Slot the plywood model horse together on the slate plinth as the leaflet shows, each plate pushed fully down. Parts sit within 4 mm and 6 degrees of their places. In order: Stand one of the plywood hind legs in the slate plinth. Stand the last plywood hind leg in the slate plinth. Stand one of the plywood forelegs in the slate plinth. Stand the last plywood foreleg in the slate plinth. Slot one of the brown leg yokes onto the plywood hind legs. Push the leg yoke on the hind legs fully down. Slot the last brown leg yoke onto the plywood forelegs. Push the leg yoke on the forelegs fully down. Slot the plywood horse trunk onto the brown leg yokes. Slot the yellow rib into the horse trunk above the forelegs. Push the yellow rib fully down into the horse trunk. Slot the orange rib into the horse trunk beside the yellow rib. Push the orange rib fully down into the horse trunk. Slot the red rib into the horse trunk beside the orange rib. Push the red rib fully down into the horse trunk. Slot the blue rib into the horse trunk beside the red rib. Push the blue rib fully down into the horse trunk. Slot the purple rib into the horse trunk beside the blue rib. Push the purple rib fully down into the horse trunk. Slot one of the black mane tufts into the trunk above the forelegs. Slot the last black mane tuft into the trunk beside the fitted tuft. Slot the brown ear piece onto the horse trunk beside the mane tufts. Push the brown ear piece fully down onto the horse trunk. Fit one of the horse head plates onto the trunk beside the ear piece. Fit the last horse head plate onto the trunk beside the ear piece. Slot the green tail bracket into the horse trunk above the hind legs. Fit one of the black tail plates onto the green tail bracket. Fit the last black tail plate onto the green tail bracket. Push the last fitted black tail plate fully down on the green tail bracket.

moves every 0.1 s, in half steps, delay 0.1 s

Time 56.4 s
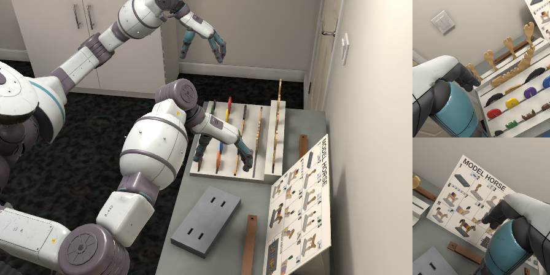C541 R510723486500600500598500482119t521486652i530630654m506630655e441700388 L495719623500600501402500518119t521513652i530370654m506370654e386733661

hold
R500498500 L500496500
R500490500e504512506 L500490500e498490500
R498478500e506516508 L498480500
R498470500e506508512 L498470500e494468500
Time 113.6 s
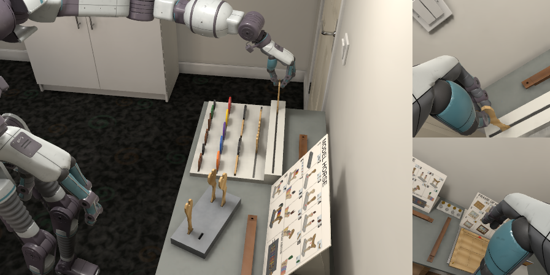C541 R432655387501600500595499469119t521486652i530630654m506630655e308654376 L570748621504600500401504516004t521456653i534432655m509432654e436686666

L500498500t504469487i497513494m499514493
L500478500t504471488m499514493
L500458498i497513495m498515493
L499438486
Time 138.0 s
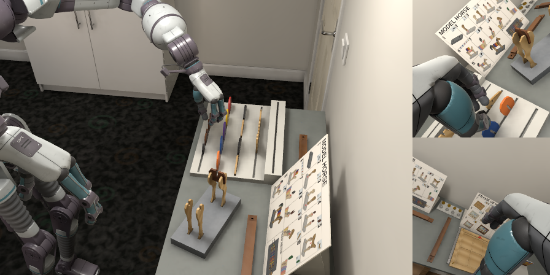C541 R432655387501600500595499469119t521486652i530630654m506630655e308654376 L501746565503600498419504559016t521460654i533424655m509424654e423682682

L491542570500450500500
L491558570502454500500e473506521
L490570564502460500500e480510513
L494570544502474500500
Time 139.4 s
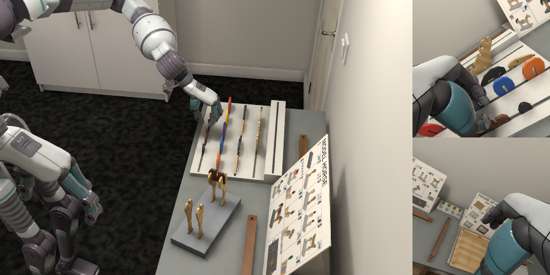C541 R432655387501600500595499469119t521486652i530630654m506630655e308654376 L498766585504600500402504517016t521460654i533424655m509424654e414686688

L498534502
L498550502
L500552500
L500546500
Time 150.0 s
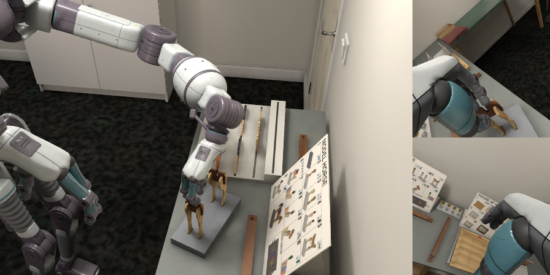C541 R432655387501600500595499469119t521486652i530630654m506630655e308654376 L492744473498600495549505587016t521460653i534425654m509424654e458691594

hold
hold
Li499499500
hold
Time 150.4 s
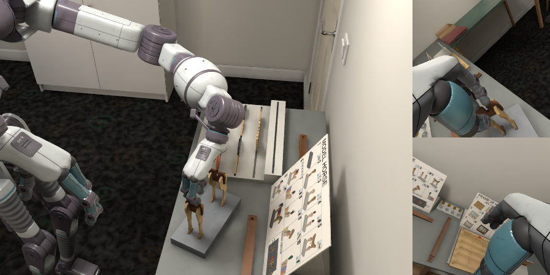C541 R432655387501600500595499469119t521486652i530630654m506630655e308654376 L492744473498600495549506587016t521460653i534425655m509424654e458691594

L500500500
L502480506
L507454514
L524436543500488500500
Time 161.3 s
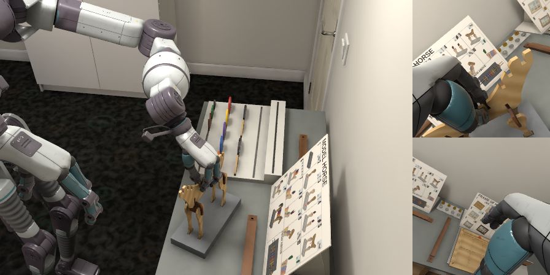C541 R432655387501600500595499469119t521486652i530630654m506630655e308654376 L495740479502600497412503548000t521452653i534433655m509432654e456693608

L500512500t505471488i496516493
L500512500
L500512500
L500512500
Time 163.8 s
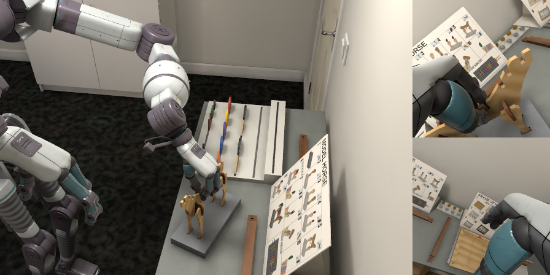C541 R432655387501600500595499469119t521486652i530630654m506630655e308654376 L496749479502600497412503548000t521452653i532432655m509432654e454697608

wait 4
Lt503480493i499512496m499510495
Lt501494498i500503499m500503499
Lt500501500i499500500m500499500
Li499499500
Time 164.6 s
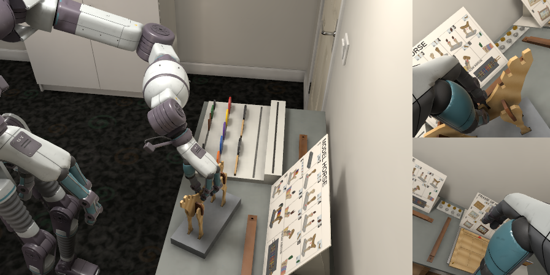C541 R432655387501600500595499469119t521486652i530630654m506630655e308654376 L496749479502600497412503548002t521454653i533432655m509432654e454697608

Li499499500m500499500
Lt500500499
Lt500503500i500497500m500497500
Lt500506500i501492500m500493500
Li501494499m500494500
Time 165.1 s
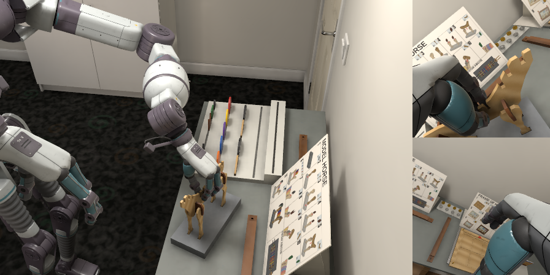C541 R432655387501600500595499469119t521486652i530630654m506630655e308654376 L496749479502600497412503548008t521456653i532429655m509429654e454697608

Lt500502500m500497500
L500496500i501500500
L500482500
L500466500
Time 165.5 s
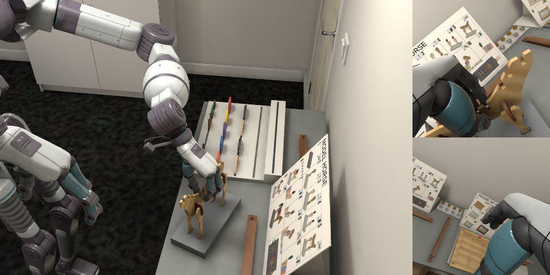C541 R432655387501600500595499469119t521486652i530630654m506630655e308654376 L495749479502600497412503548016t521460653i533424655m509424654e454697608

L500454500
L500446502
L500426504e514464501
L500406510500498500500e518450505
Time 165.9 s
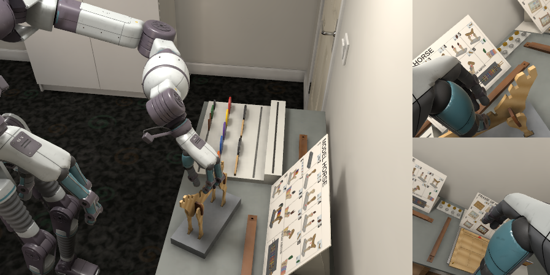C541 R432655387501600500595499469119t521486652i530630654m506630655e308654376 L495739479502600497412503548015t521460653i533424655m509424654e456694609

L505384526500496500500e519442515
L508382548502494500500e513442532
L513398578502492500500e506450558
L518424605502492500500e495460584
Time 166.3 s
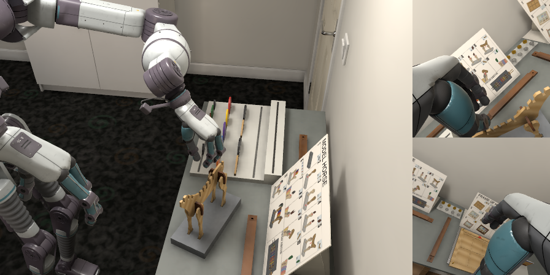C541 R432655387501600500595499469119t521486652i530630654m506630655e308654376 L497716486503600497411504545015t521460653i533424655m509424654e459684612

L523460625500492502500e484478605
L525484635500492502500e472486615
L525510637502490502500e462494617
L525520635502490500500e456498614
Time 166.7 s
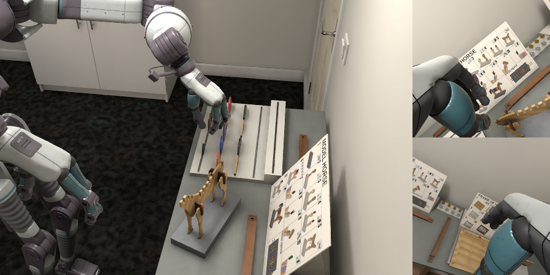C541 R432655387501600500595499469119t521486652i530630654m506630655e308654376 L501709511503600497408504540015t521460653i533424655m509424654e456678632

L523530631502490500500e450500610
L523538631502490500500e446500606
L523540629500490500500e442496602
L525544629500490500500e440494596
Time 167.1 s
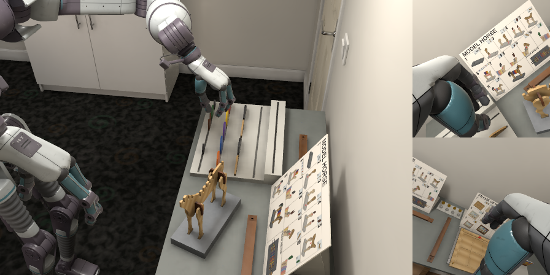C541 R432655387501600500595499469119t521486652i530630654m506630655e308654376 L506715538504600498406504533015t521460653i533424655m509424654e446678655

L523548629500490500500e435494590
L523548627502490500500e435490582
L523552625502490500500e435488576
L523556623500490500500e437486570
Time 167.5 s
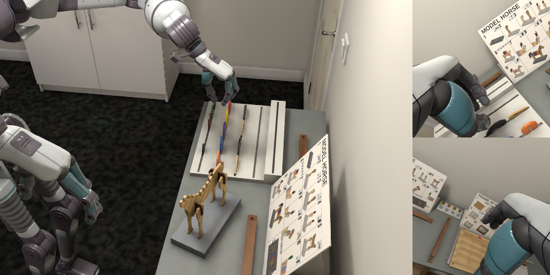C541 R432654387501600500595499469119t521486652i530630654m506630655e308654376 L510725564504600499404504527015t521460653i533424655m509424654e433676674

L521560623500490500500e438486564
L521560623500490500500e440484558
L522566619500492500500e444486550
L520572615500494500500e450488542
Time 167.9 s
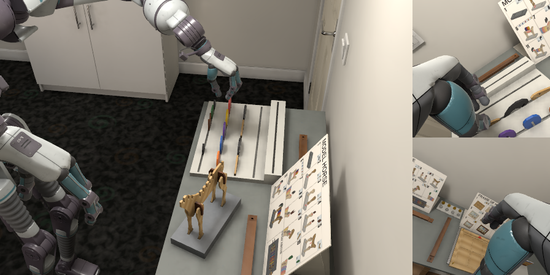C541 R432655387501600500595499469119t521486652i530630654m506630655e308654376 L515737589504600499402504520015t521460653i533424655m509424654e421673687

L518580601502494500500e461494531
L515582585
L510572552500498498500
L505556524
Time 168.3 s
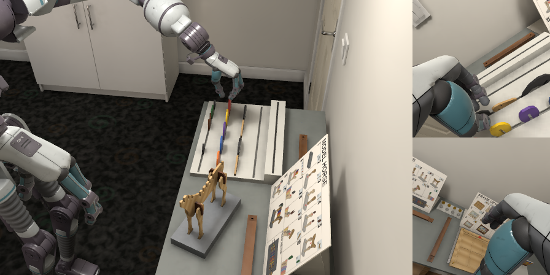C541 R432655387501600500595499469119t521486652i530630654m506630655e308654376 L518753609503600500402503517015t521460653i533424655m509424654e413672694

L500532506
hold
hold
L500500498
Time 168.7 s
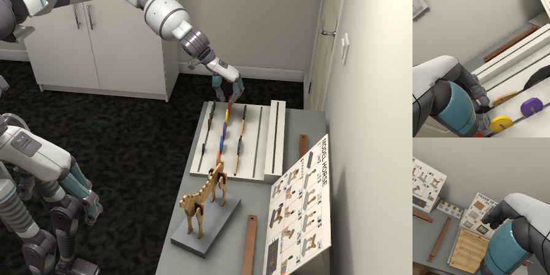C541 R432655387501600500595499469119t521486652i530630654m506630655e308654376 L519758610504600499402504517015t521460653i533424655m509424654e412674694

hold
hold
L500510498
L498526498500500502500
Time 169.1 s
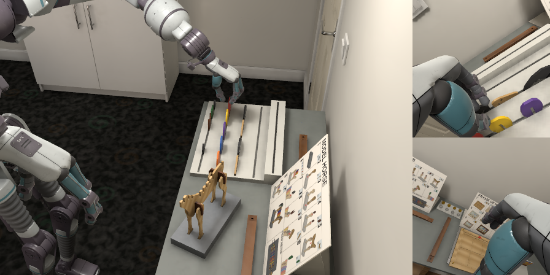C541 R432655387501600500595499469119t521486652i530630654m506630655e308654376 L519759610504600499402504517015t521460653i533424655m509424654e412674694

L498544496
L500552498
L500548498
L500538500
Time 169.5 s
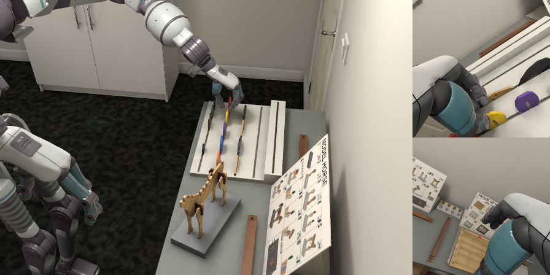C541 R432655387501600500595499469119t521486652i530630654m506630655e308654376 L518767609503600499401503517015t521460653i533424655m509424654e413677692

L500526500
hold
hold
hold
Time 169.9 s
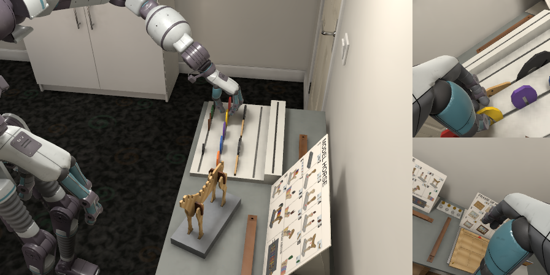C541 R432655387501600500595499469119t521486652i530630654m506630655e308654376 L518772609503600499402503517015t521460653i533424655m509424654e413680691

Li500501500
L500502502t501497500i500504500m500504500
L500504502t501495500i500506500m500505500
Li500506500m500505500
Lt500496500i500506500m500505500
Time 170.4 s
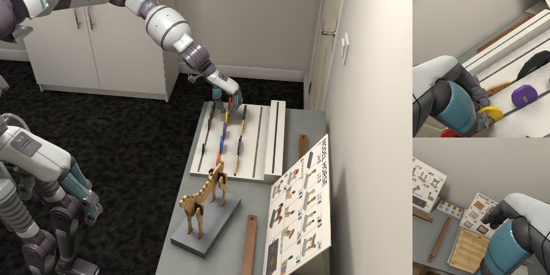C541 R432655387501600500595499469119t521486652i530630654m506630655e308654376 L518772610503600499402503517008t522456653i534429655m509428654e413680691

Lt500496500i500506499m500505500
Lt500501500i500501499m500505500
Lt500495498i499504498m500502498
Lt502482494i498509497m499506496
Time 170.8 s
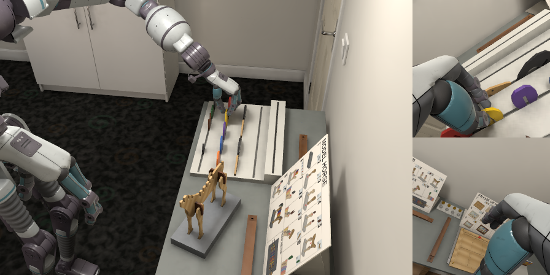C541 R432655387501600500595499469119t521486652i530630654m506630655e308654376 L518772610503600499401503517004t521456654i534432655m509433655e413680691

Lt503471489i497514495m499510494
Lt504470488i497515494m499512494
L500496500i496516494m499513494
L500478500t503471488
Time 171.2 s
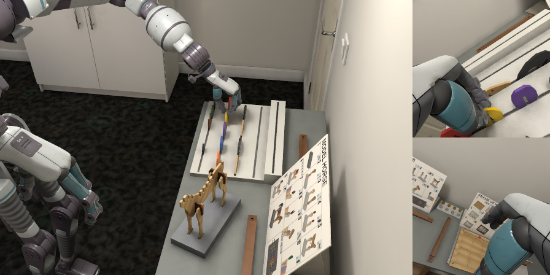C541 R432655387501600500595499469119t521486652i530630654m506630655e308654376 L518772609503600499401503517000t522453653i534433655m510432654e413680691

L498454498
L490426488500506500500
L477410473500514502500e493460514
L462406447500524502500e494460512
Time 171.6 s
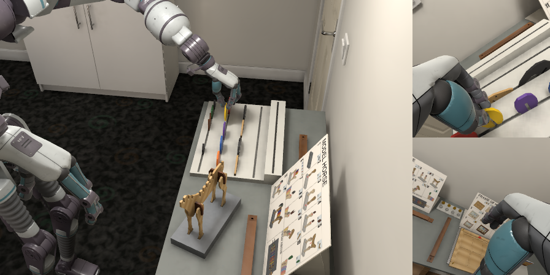C541 R432655387501600500595499469119t521486652i530630654m506630655e308654376 L517762608504600499402504519000t521454653i533434655m510433654e412677693

L449410426500534500500
L441426408500544502500
L444434400500548502500
L450444396500548502500
